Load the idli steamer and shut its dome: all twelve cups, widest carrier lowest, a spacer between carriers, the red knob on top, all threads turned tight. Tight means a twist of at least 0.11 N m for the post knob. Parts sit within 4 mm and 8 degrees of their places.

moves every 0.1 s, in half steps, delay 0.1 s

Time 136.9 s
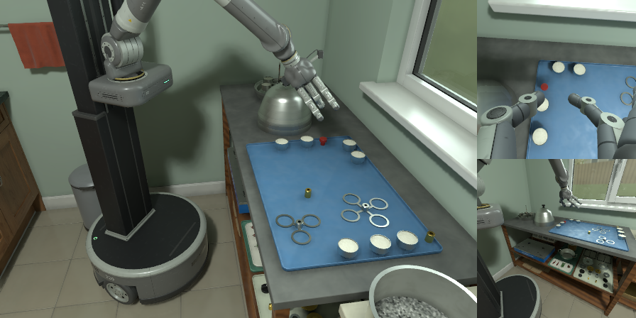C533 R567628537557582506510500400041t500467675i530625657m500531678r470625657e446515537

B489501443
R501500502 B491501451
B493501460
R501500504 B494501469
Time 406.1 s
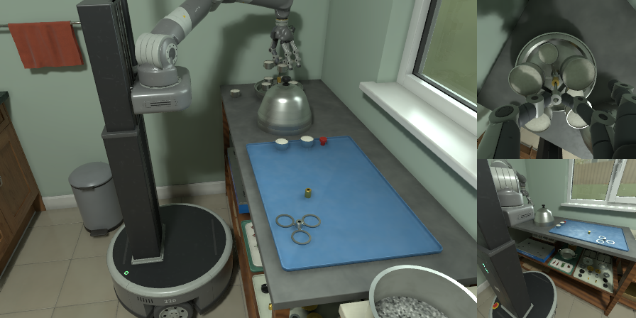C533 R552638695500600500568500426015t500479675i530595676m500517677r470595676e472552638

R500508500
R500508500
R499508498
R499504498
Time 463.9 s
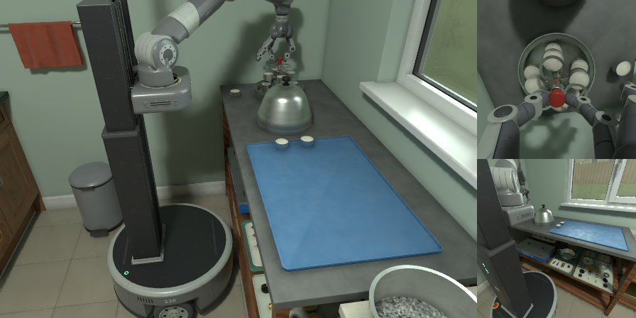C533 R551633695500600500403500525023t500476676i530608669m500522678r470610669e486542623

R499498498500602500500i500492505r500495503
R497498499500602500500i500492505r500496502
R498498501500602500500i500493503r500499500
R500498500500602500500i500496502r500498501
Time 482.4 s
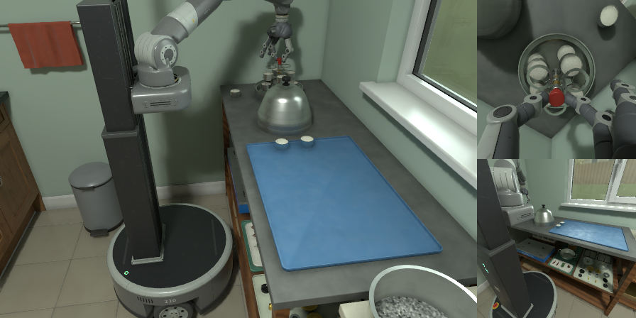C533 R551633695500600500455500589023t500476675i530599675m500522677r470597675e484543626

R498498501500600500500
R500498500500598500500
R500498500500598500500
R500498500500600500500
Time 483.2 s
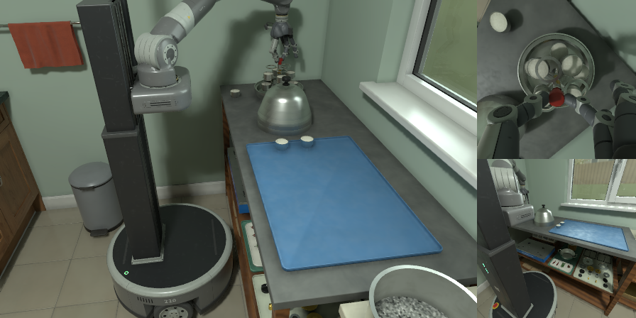C533 R551633695500600500582500557023t500476675i530599675m500522677r470595676e477545632

R500498500500598500500
R500498500502600499500
R500498500502600499500
R500498500500598500500
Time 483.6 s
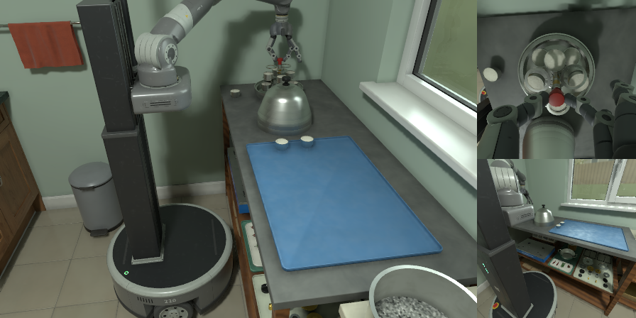C533 R551633695501600501597500475023t500476675i530599675m500522677r470595676e474547635

R500498500500598500500
R500498500500600500500e482516515
R500496500500588500500
R500496500500568500500
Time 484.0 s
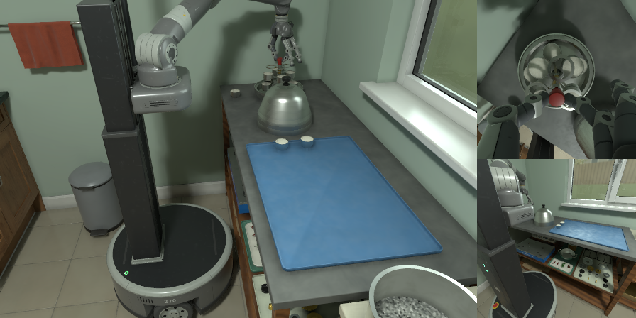C533 R551633695500600500556500417023t500476675i530599675m500522677r470595676e472550638

R499498498502544499500
R499498498500520500500
R500496500500504500500
hold
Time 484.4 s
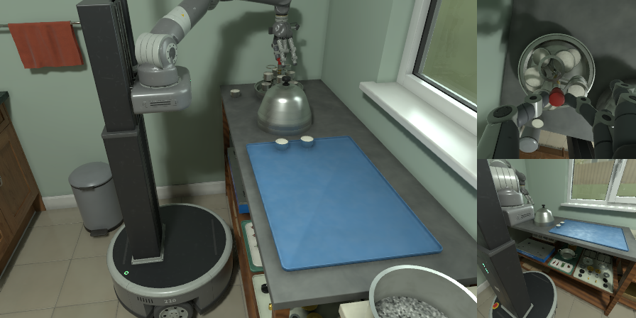C533 R551633695500600500538500407023t500476675i530599675m500522677r470595676e471551638

hold
R500498500500514500500
R500496500500530500500
R500496500500534500500
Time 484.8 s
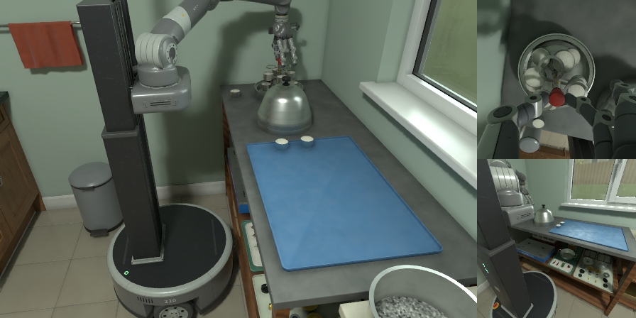C533 R551633695500600500531500405023t500476675i530599675m500522677r470595676e471551639

R499498498500534500500
R499498498500534500500
R500496500500534500500
R500496500500534500500
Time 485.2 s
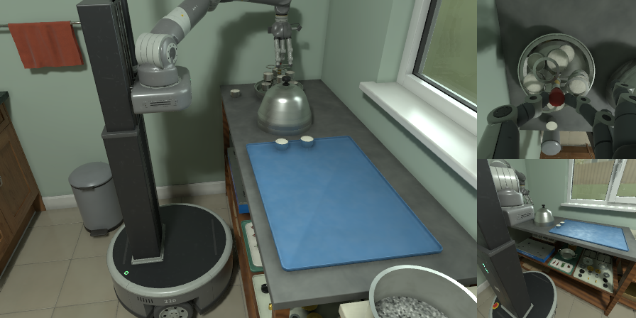C533 R551633695500600500503500400023t500476675i530599675m500522677r470595676e470552640

R499498498500536500500
R499498498502536499500
R499498498502534499500
R500498500500534500500
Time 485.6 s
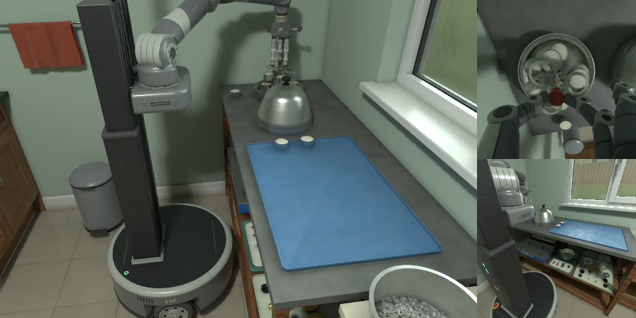C533 R551633695501600500480500402022t500476675i530599675m500522677r470595676e469553641

R500498500500534500500e497514508
R499498498500534500500
R499498498500536500500
R500498500500536500500
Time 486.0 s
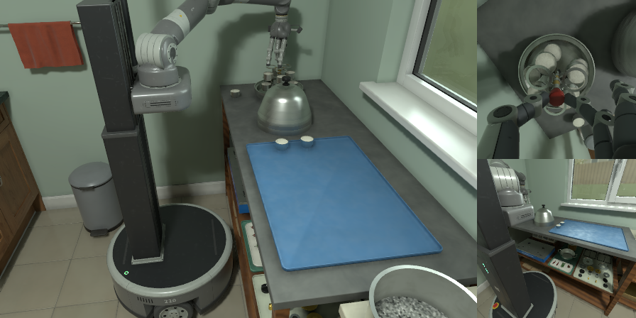C533 R551633695501600500456500410022t500476675i530599675m500522677r470595676e468556642

R499498498500534500500
R499498498500534500500
R501498497500536500500
R503498497500536500500
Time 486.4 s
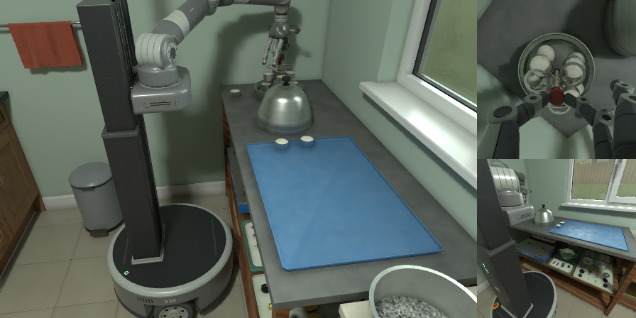C533 R551633695500600500432500427022t500476675i530599675m500522677r470595676e467557642

R503498497500532500500
R504498494500520500500
hold
hold
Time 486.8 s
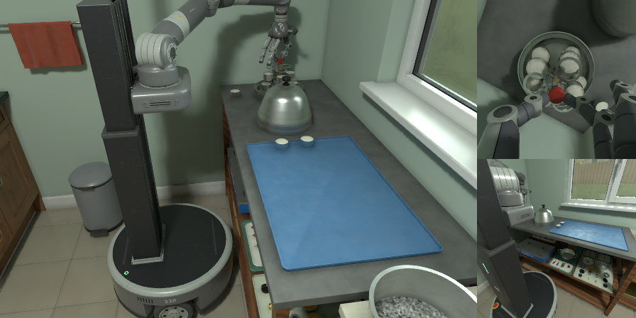C533 R551633696500600500422500438021t500476675i530599675m500521677r470595676e468558643

R499498498500500500500
hold
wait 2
R499498498
hold
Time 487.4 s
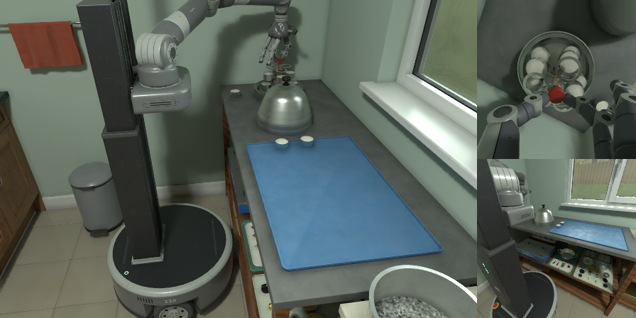C533 R550633696499600500422499438021t500476675i530599675m500521677r470595676e468558643

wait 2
Rm500476490
Rt500509497m500488496
Rt500499500m500500501
Rt500498500m500501500
Rt500498500m500503500
Rt500497499m500504499
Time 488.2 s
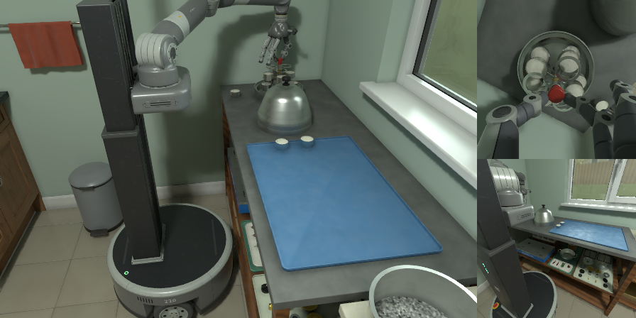C533 R550633696500600500422499438026t500473676i530599675m500522677r470595676e467558643

Rt500497500
R500500500t500497500
Ri500509494m500502500r500511494
Rt500498500i500515491m500503501r500517491
Ri500520487r500520488
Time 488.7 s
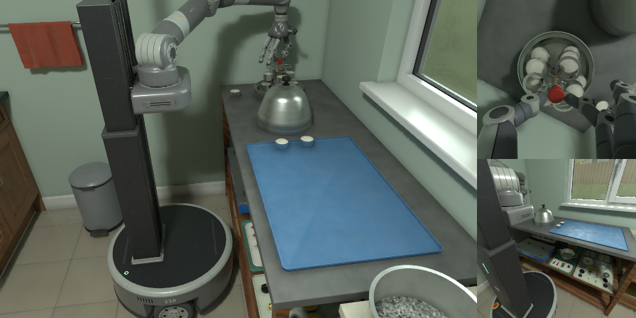C533 R550633696500600500422500438032t500471675i530603672m500526677r470600674e467558643

Ri500514490r500516489
Ri500507494r500513490
Rt500498501i500505496m500502501r500509492
R501496497t500490500i500505496m500511500r500506495
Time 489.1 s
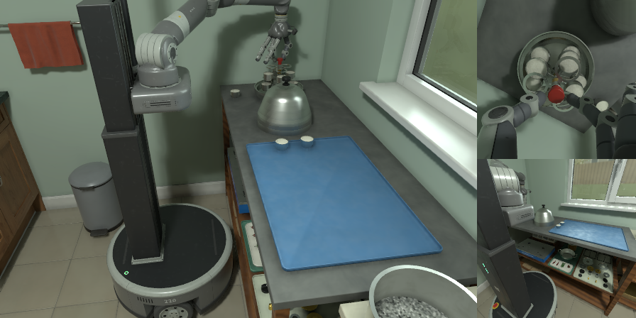C533 R550633696500600500422500438035t500469675i530618663m500528678r470620661e468558643

R504488494t500482500m500519500
R500468494499494496500t500483500i500505496
R487446500496482495500
R455452506493470494500
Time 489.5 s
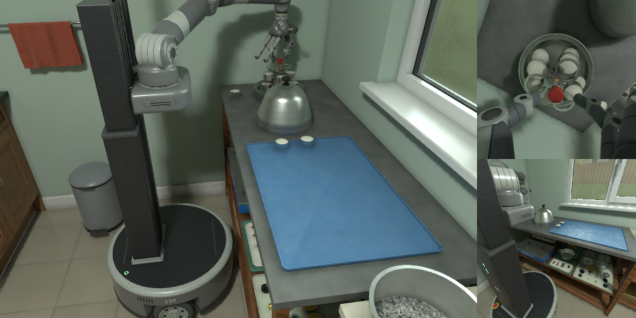C533 R550628695501600499424500435067t500454676i530624658m500545678r470625657e466554642

R421482506493460492500i500502498
R401514505492450490500
R400538501491446488500
R408556494492444486500
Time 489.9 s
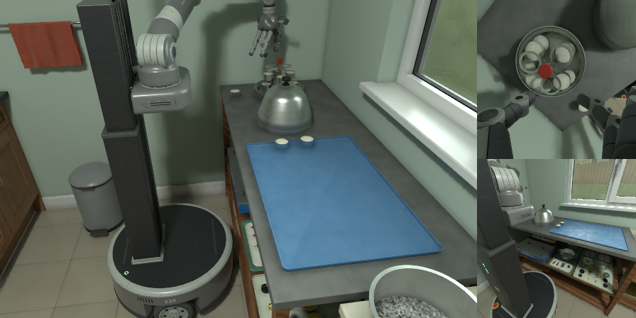C533 R534626696509600496450501414073t500451676i530623659m500547678r470625657e443545645

R415562489492442486500
R418564486494442485500e398482491
R420570485498442484500
R421570483500444483500
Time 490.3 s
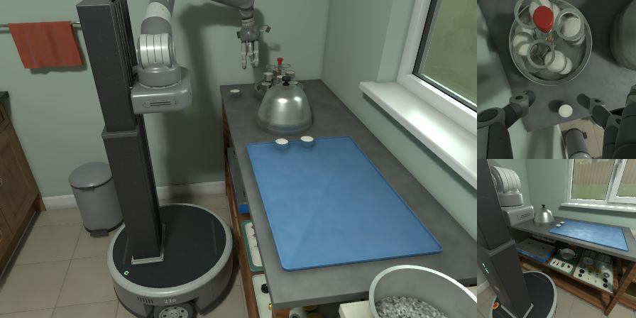C533 R515640694521598500492501400073t500451676i530623659m500547678r470625657e420539642

R423570478501448485500
R428564478501456487500
R435556480503464490500
R453544483502474493500
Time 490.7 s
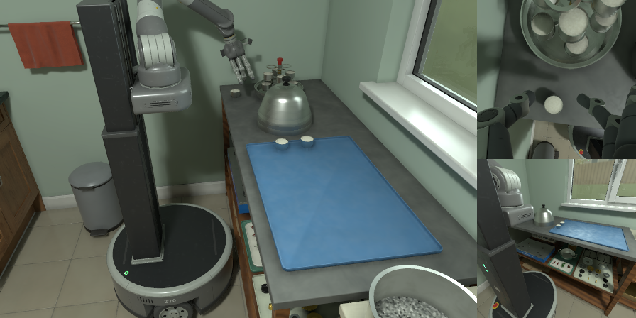C533 R499655690530595511530501405073t500451676i530623659m500547678r470625657e410533637

R478534491500484496500
R493522498
R498508501500498500500
hold
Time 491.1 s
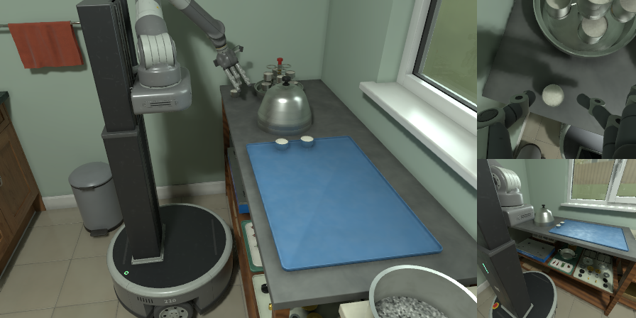C533 R494662688532594514540501408073t500451676i530623659m500547678r470625657e410532636

hold
R502500499
hold
hold
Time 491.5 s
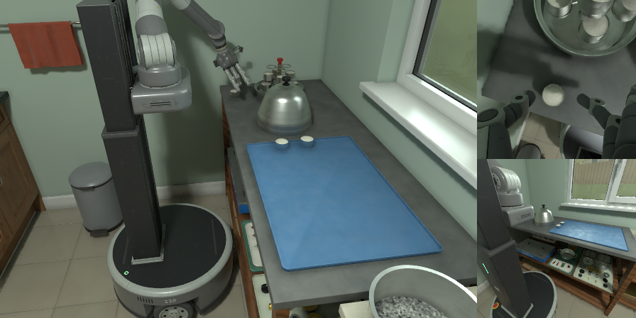C533 R494661688531594515540501408073t500451676i530623659m500547678r470625657e410532636

R502500499
hold
hold
hold
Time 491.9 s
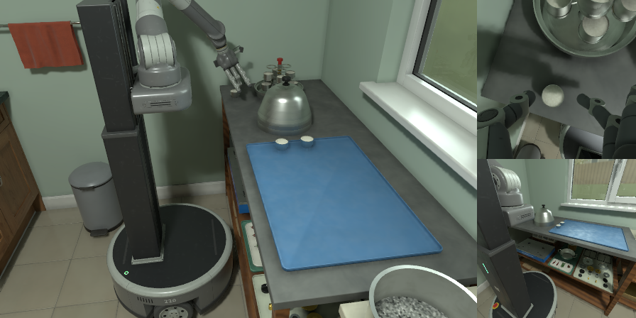C533 R494662688531594515540501408073t500451676i530623659m500547678r470625657e411532636

R496522501t500505500i500502498m500495500
R495542504498500501500
R495548504t500505500
R497540503t500505500m500495500
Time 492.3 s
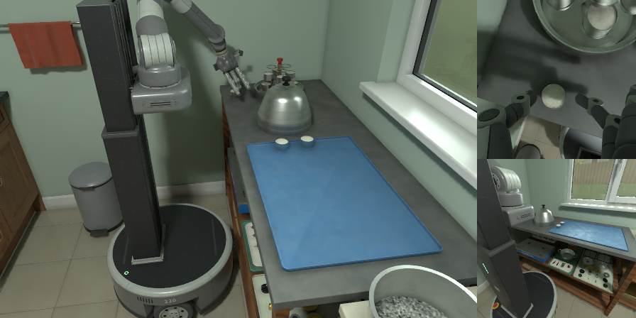C533 R493669689531594514540500408065t500455676i530622659m500543678r470625657e412536639

R500530500t500505500m500495500
R499522498t500505500
R499512498t500505500m500495500
Rt500505500m500495500
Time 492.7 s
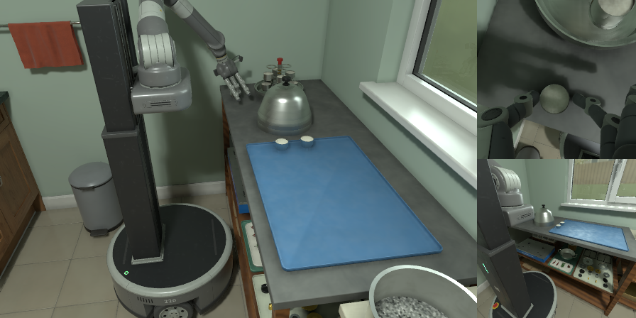C533 R493674689531594514540500408054t500460676i530622659m500537678r470625657e413539641

Rt500505500
Rt500505500m500495500
Rt500501500m500500501
Rt500503499i500502498m500494499r500498501
R500500500t500507498i500498502m500488497r500494505
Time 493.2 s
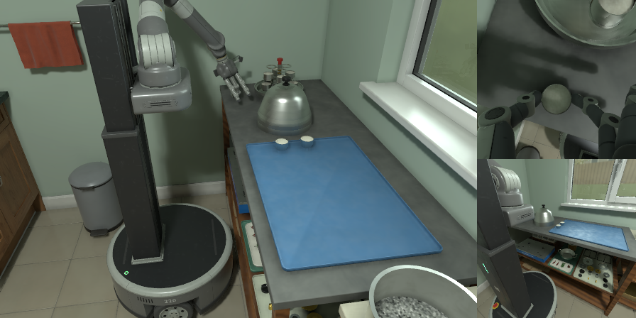C533 R493674689531594514540500408049t500463676i530622660m500535678r470624658e413539641

Rt500510498i500494505m500484496r500493506
Ri500491507r500492506
Rt500511498i500492506m500485496r500492506
R500498500i500494504r500492506
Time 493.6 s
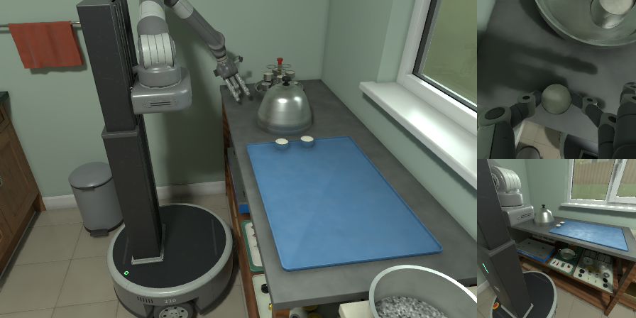C533 R493674689531594514540500408046t500464676i530611668m500533678r470615665e413539641

Rr500492505
Ri500500499r500492505
Ri500502498r500492505
Rr500492505
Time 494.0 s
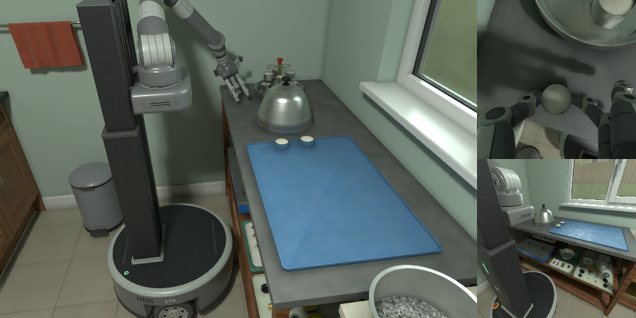C533 R493674689531594514540500408046t500464676i530603673m500533678r470604672e413539641

Rr500492504
R500490500
R500476500
R507458502r500496501
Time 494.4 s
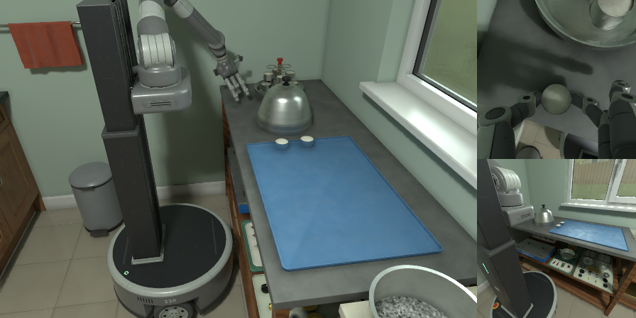C533 R493671689531594514540500408046t500464676i530602674m500533678r470597675e413538640

R519440506
R534426511
R541418512500502500500
R548416514500504500500
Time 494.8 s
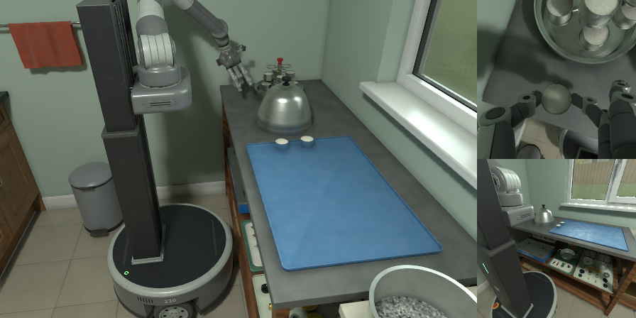C533 R500656691531594514540500408046t500464676i530602674m500533678r470594676e413532637

R550416513500506500500
R554418512500508500500
R555422511500508500500
R562428511500508500500
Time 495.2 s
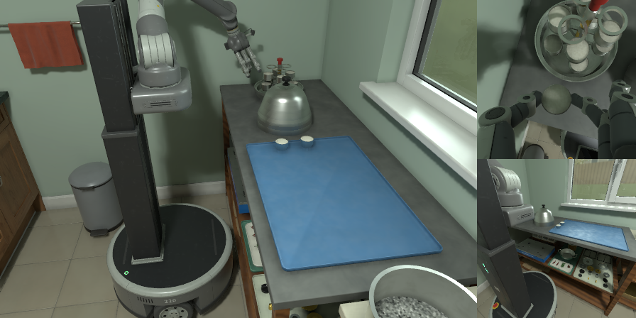C533 R511638694532594512535500406046t500464676i530602674m500533678r470594676e417529635

R571434512500508500500
R580450513500506500500
R586468513499506498500
R581490512
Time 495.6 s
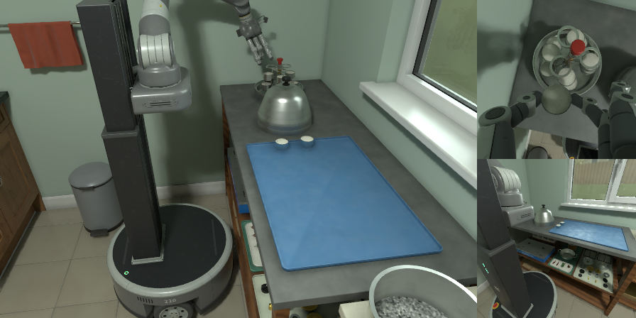C533 R531627697533594509529499404046t500464676i530602674m500533678r470594676e428531638

R567508513502502499500
R546520508502502499500
R525522503
R510516503
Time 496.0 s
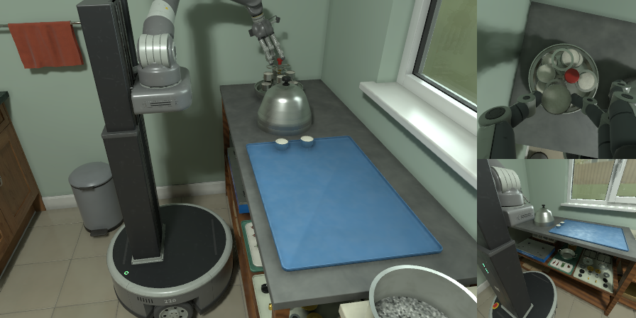C533 R539630699533594509528500404046t500464676i530602674m500533678r470594676e437537641

R503506501
hold
hold
hold
R500520500
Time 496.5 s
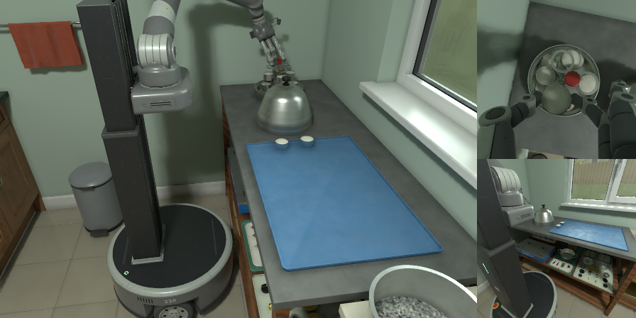C533 R540631699533594510528500404046t500464676i530602674m500533678r470594676e437537641

R503538501e500522513
R503538501
R502526499
R499516498
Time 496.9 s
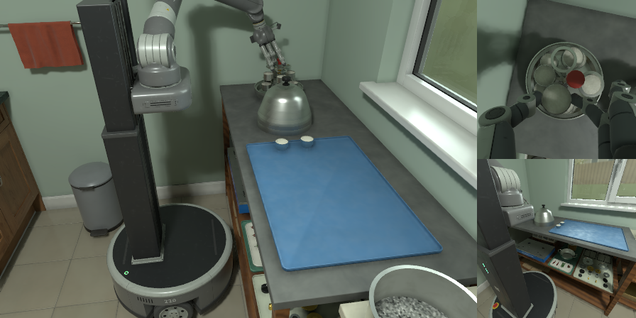C533 R540639699533594510528500404046t500464676i530602674m500533678r470594676e438541644

R499508498
R500502500
hold
hold
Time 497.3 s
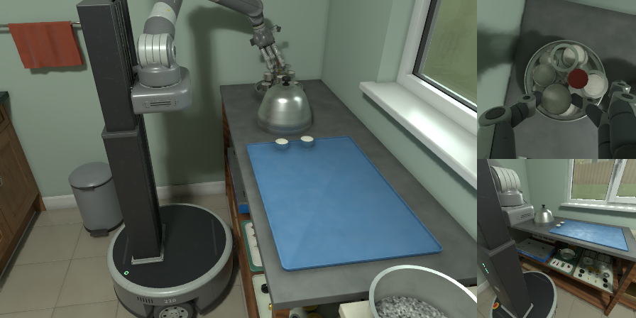C533 R540640699533594510528500404046t500464676i530602674m500533678r470594676e438542644

hold
R500500500t500505499i500503498m500492498
Rt500501500i500501500m500499500
R500498500t500498500m500501500
R499494498t500497500i500501499m500502500
R499486498t500496500m500503500
R499476496t500492500i500507496m500508500r500509496
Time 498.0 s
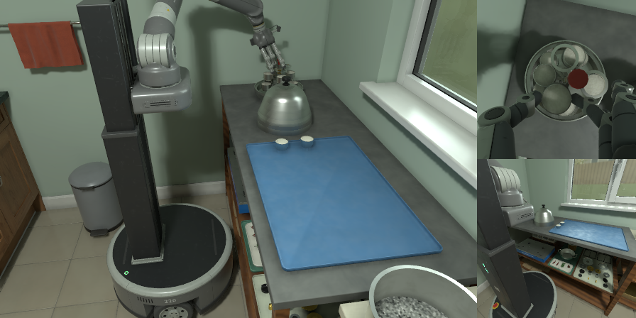C533 R540639699533594510528500404051t500462676i530602674m500536678r470594676e438541644

R499464481t500489500i500515490m500511500r500519490
R498454460
R494454432i500510493r500519488
R489462408i500508493r500513491
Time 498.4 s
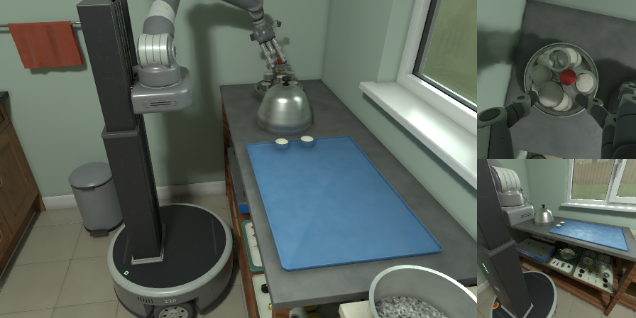C533 R540631693533594510528500404070t500452676i530615665m500546678r470611667e435532638

R487470396i500507494r500510492
R484474395498498501500i500505496
R484476395499494503500
R482480396497490503500i500505496r500504496
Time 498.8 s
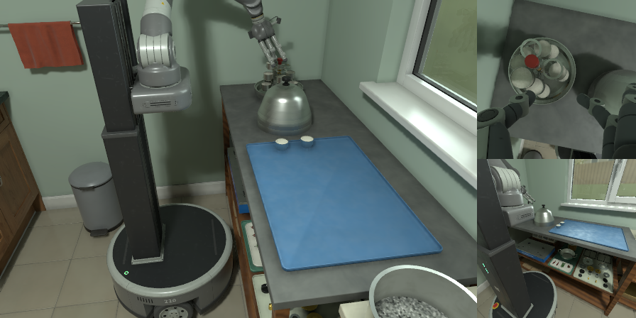C533 R537624671533594511530501405073t500451676i530620661m500547678r470621660e431516625

R481484394497486503500i500504496
R481488394498484505500e504444426
R481492392498484505500i500503497e508450424
R483498393495484504500i500504496e515454420
